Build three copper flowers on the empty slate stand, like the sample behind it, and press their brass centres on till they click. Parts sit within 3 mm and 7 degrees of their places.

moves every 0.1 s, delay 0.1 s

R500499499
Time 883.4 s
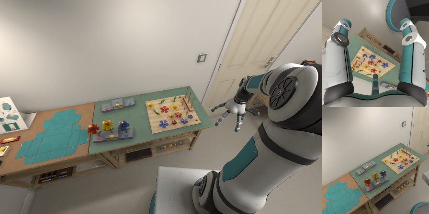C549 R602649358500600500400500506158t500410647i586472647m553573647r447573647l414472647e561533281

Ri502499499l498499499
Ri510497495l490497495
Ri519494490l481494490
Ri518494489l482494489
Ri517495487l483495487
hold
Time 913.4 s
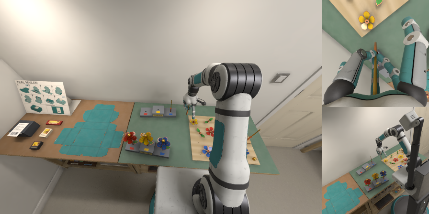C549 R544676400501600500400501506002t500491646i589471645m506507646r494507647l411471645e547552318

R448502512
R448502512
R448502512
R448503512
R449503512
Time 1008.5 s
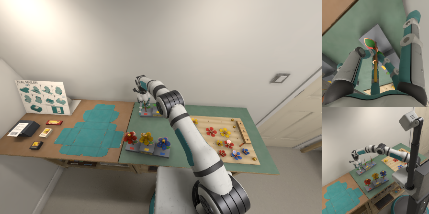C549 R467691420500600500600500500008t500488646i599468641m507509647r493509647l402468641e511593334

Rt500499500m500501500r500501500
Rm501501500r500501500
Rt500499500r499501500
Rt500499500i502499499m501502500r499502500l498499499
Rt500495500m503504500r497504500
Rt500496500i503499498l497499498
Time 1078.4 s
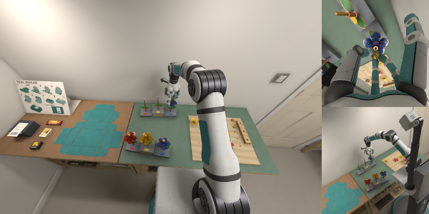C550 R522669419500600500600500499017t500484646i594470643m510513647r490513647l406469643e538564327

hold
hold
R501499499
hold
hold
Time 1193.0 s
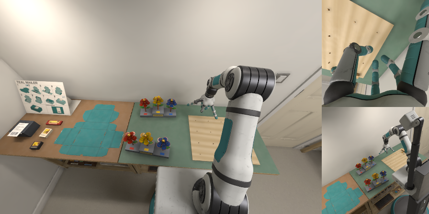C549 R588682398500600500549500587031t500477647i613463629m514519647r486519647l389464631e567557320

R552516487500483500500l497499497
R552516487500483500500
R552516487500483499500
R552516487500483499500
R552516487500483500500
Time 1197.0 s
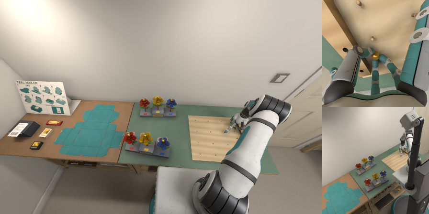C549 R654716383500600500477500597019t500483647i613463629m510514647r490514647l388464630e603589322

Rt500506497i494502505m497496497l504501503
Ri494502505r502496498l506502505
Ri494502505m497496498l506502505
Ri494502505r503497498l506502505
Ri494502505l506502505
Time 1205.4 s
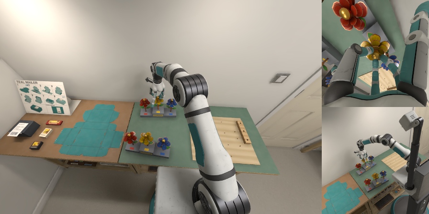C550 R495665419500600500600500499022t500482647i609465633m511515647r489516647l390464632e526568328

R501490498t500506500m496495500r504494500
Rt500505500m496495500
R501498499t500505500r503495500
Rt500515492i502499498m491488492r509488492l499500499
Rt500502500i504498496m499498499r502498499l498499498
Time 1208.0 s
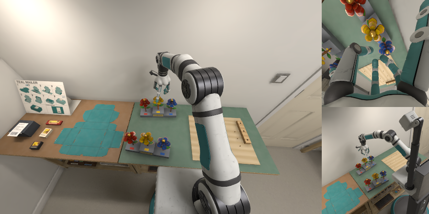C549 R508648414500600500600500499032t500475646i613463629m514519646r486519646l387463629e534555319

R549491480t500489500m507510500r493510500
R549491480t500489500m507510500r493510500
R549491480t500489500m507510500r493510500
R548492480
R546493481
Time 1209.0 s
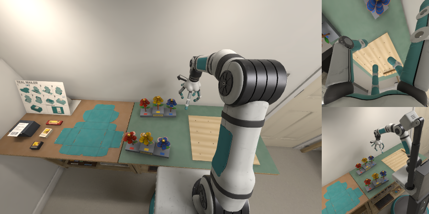C549 R550648398499600500600501500070t500457647i613463629m526535647r475535647l387463629e550542305

R502506498
hold
R501499499
hold
hold
hold
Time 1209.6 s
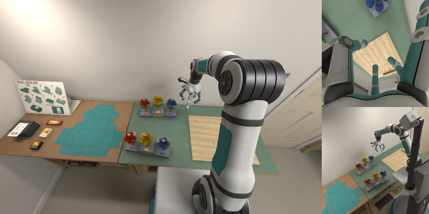C549 R551650397500600500600500499070t500457647i613463629m526535647r475535647l387463629e550542305

R499492499t500504500m498497500r503497500
R497485501500501500500t500507500m496494500r505494500
R490479507500504500500t500510500m494492500r506491500
R482479514500506500500t500510500m493491500r506491500
R476491519500507500500t500511500m493491500r507491500
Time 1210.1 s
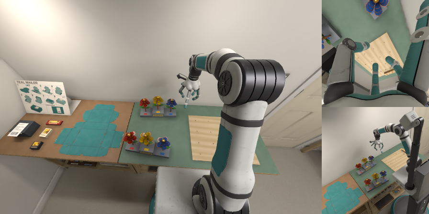C549 R546642401500600500600500494050t500468647i613463629m520527647r481527647l387463629e548543306

R474506521500508500500m493491500r504495500
R474521521500509500500t500505500m497496500r504495500
R474531520501509500500t500501499r501498499
R474536520501509500500t500509497i498501502m496494497r505493497l502501501
R474535520501509501500t500501500i501500500m499498500r501498500l500501500
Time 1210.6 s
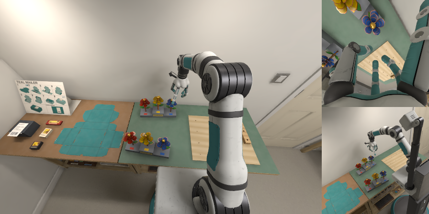C549 R531654413501600500598499478031t500477646i612463630m514519646r486519646l388463630e542553319

R477532517500507501500t500504498i499500501m497496498r503496498l501500500
R482528513501506500500t500511495i496501503m493491495r507491495l504501504
R490520508t500499502i500500499m501501501r499501501l499499499
R497512502t500495503i504499497
R501505499500500501500i505499495
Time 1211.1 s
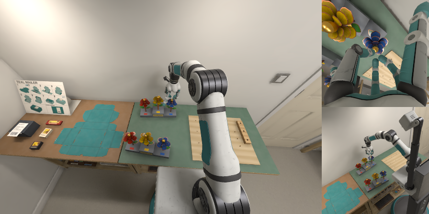C550 R523668419501600500595499470023t500480646i609464633m512516646r489516646l389464631e538563327

Rl497499497
hold
hold
R500503499500501500500
R501507499500502500500
R501511499500502500500
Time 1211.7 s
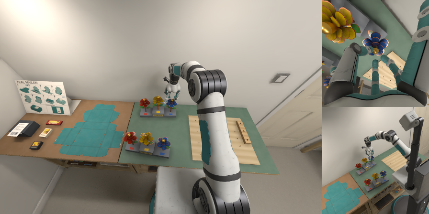C549 R523669419500600500595500468029t500478646i612464629m513518647r487518647l389463630e538564328

R501511499
R501509498
R501506498
hold
hold
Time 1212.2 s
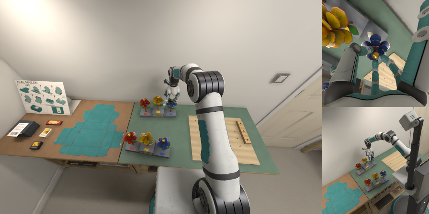C549 R523675419500600500594500467029t500478646i612464629m513518647r487518647l389463630e538566329

hold
hold
Rt500503500m498497500r502497500l499500499
Rt500505500m497496500r503496500
Rt500505500m497496500r503496500
Rt500505500m497496500r503496500
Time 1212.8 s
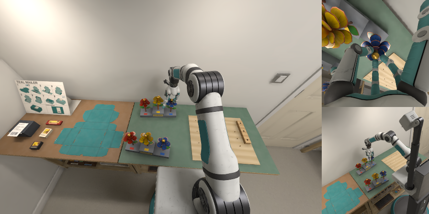C549 R523674419500600500594500467022t500481647i612464629m511515647r489515647l390464631e538565329

Rt500502498i500500501m498498498r502498498
Rt500505497i498501502m497496497r503496497l501500501
Ri494502505l504501503
Rt500507497i494502505m497496498r503496498l505502504
Ri494502505l505502504
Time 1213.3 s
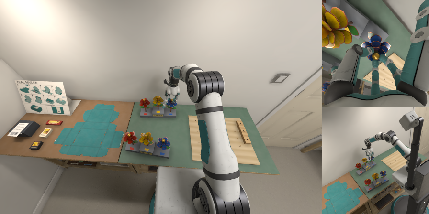C549 R523674419500600500594500467021t500482647i609465632m511515647r489515647l393465634e538565329

Rt500506497i494502505l506502505
Ri494502504r503495497l506502504
Ri494502504l504501503
R501499499501499500500i493502504
R501499499501496500500l502501501
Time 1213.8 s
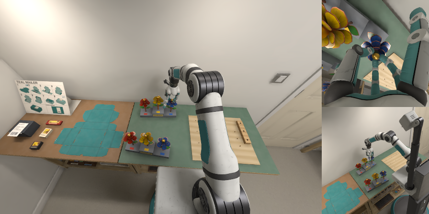C550 R523674419500600500595500468020t500482647i599468639m511515647r489514647l400467640e538565329

R501499499500493500500i495501503r503496498l501500500
R501499499500489500500l501500500
R501499499500486500500i497501502m497495497l503501501
R501499498500485499500l504502502
R501499499500486499500l504502502
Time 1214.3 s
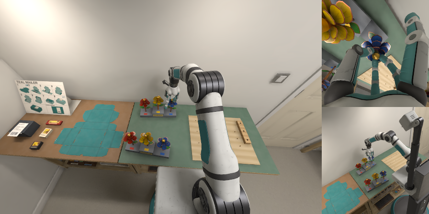C549 R523674419500600500599500488020t500482647i594470643m511515647r489514647l404469641e538565329

R501499499500489500500
R502499499500493500500
Rr504497498l501500501
R501499498500499500500m498495498
hold
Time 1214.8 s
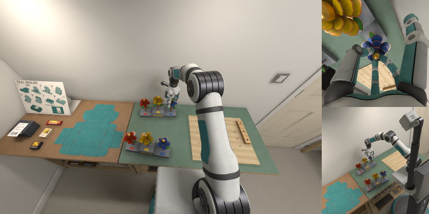C549 R523674419500600500600500500020t500482647i593470643m511515647r489514647l406470643e538565329

R501499499
Rm497494497
Rr503497498
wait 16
Rr503498499
hold
hold
Rr503497498
hold
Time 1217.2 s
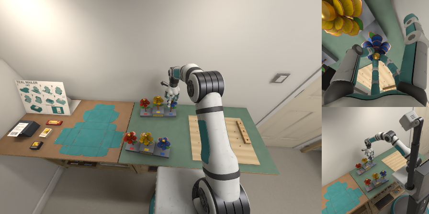C549 R523674419500600500600500500020t500482647i593470643m512515647r490514647l407470643e538565329

hold
hold
Rm496493496r502498498
Rm496495497
Rr502498499
hold
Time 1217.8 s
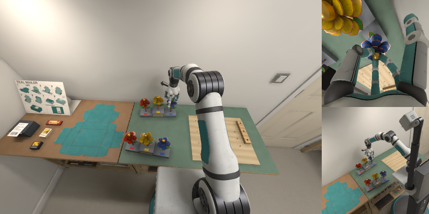C549 R523675419500600500600500500018t500484646i593470643m511513646r490513646l407470643e538565329

hold
R501499499500498500500
R501499499500495500500
R501499498500493500500
R501499498500494500500
R501499498500496500500
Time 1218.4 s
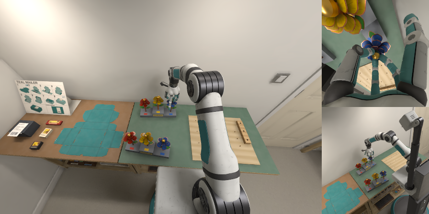C549 R523675419500600500600500508017t500484646i593470643m511514646r490513646l407470643e538565329

R501499499
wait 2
Rt500503499m497496498r502499499
Rt500501500m499499500r501500500
Rt500499500m500501500r500501500
hold
Rm501501500r499501500
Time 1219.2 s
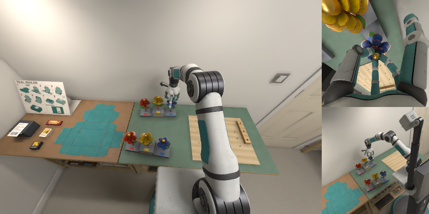C549 R523675419500600500600500510020t500482646i593470643m511515647r489514647l407470643e538565329

Rt500499500m501501500r499501500
Rt500497500m502502500r498503500
Rt500496500m502502500
Ri506498496m502502500r498503500l494498496
Rm501502500r498503500
Rm501502500r498503500
R501498499t500498501m501502500r498503501
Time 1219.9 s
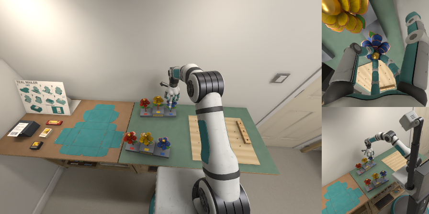C549 R523674419500600500600500510026t500479645i598468640m513517646r488517646l402468640e538565329

R501497499m501502500r498503501
R501497499t500498501i501500500r498502501
R501496499t500499500r499500500
R501495498t500501500i501500500r500499500l499500500
R501495498t500501500i506498496r501499500l494498496
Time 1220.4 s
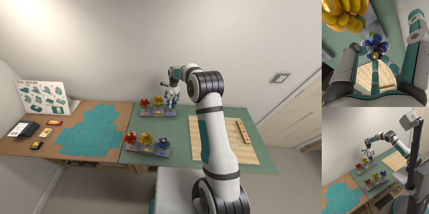C550 R523673419500600500600500510031t500478646i600468639m514519646r485519647l400468639e538565329

R501496499t500499500i509497493l491497494
Rt500499500i509497493l490497493
Ri507498494l493498494
hold
Ri503499498l496499496
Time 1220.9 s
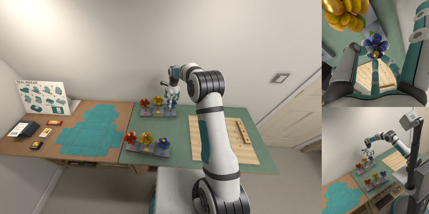C549 R523672419500600500600500510030t500477646i611464631m514519646r486518647l391465632e538565328

Rt500498500m501502500r499502500l498499498
R501499499500495500500t500494500m503504500r497505500
R501499499500489500500t500494500m503505500r496505500l497499497
R501500499500487500500r497504500
R501501499500489500500
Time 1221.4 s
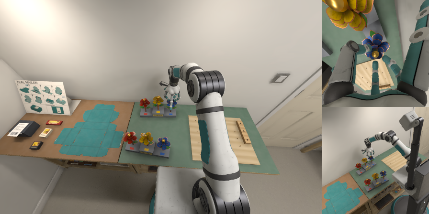C549 R523673419501600500597500522041t500471646i613464629m517523646r483523647l391465633e538565329

R501503499501493501500
R501504499
R501505498
R501505498
R501503499
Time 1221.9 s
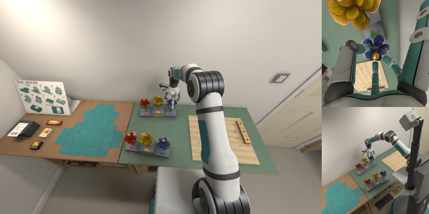C549 R523675419500600500596500528043t500471646i613464629m517524646r482524647l391465633e538565329

R501502499
R501500499500500500500
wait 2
R501499499
hold
R501499499500504500500
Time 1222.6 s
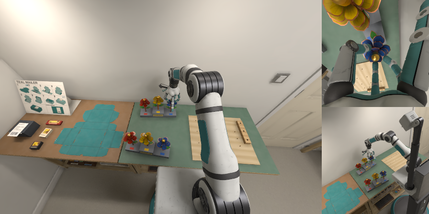C549 R523676419500600500596500528043t500471646i613464629m517524646r482524647l391465633e538566329

R501499499500508500500
R501499499500511500500
R501499499500512500500
R501499498500512500500
R501499498500513500500
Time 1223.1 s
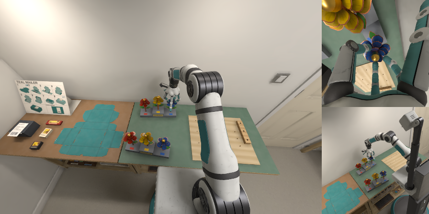C549 R523676419500600500599500511043t500471646i613464629m517524646r482524647l391465633e538566330

R501498499500512500500
R501498499500510500500
R501499499500508500500
R501499499500506500500
hold
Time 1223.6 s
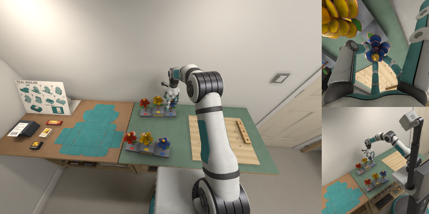C549 R523676419500600500600500492043t500471646i613464629m517524646r482524647l391465633e538566330

R501499498500501500500
hold
hold
R501498499501497500500t500498500m501502500r499501500
R501498499500495500500t500494500m503504500r497504500
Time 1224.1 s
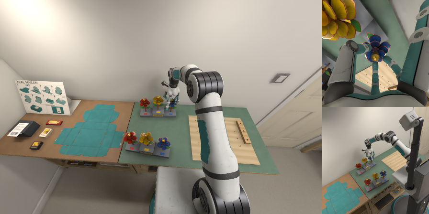C550 R523676419500600500600500492044t500470646i613464629m518524646r482524647l391465633e538566329

R501496499500495500500t500494500m504505500r497505500
R501494499
R501490499500498500500
R501487498r499501500
R501486499
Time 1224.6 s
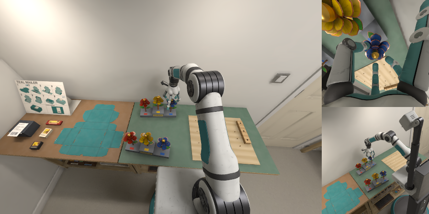C550 R523672419501600500600499498055t500465646i613464629m521529646r479529647l391465633e538565328

R501487499
R501490499
R501493499
R501496499
hold
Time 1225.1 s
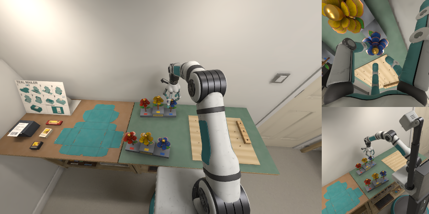C549 R523668419501600500600499498056t500465646i613464629m521529646r479529647l391465632e538563327

hold
R501492498t500497500m501502500r499502500
R502484497t500494500m503505500r497504500
R508475493t500493500m504505500r496505500
R516469488
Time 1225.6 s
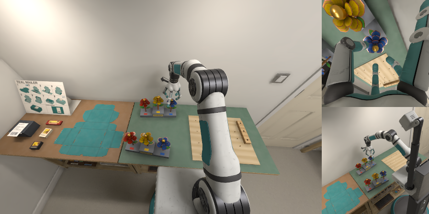C550 R524662418501600500600499498065t500459646i613464629m524533646r476533647l391465632e539560325

R524467481
R530469475
R533469473
R533471474
R531479475l496499496
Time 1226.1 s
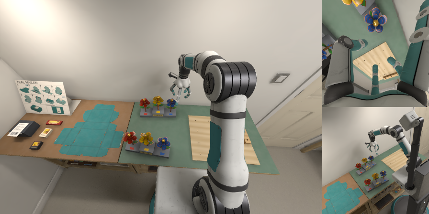C549 R539646406500600500600500498070t500457646i613464629m525534646r475535647l391465632e546546311

R528489477
R524502481
R519513485l498499498
R512517490
R506512495
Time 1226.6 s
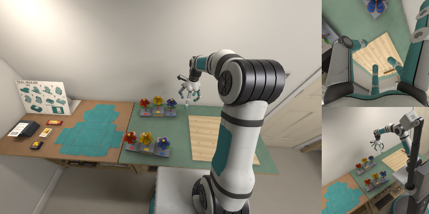C549 R550648398500600500600500498070t500457646i613464629m525534646r475535647l390465632e550542305

R502506498l496499496
hold
hold
Rl498499497
hold
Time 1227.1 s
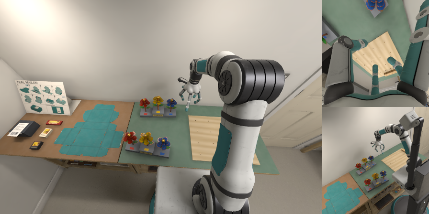C549 R551650397501600500600499498070t500457646i613464629m525534646r475535647l390465632e550542306

Rl498499498
Rl498499498
hold
Rl496499496
hold
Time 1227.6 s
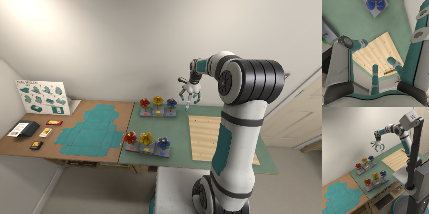C549 R551650397501600500600499498070t500457646i613464629m525534646r475535647l391465633e550542306

done
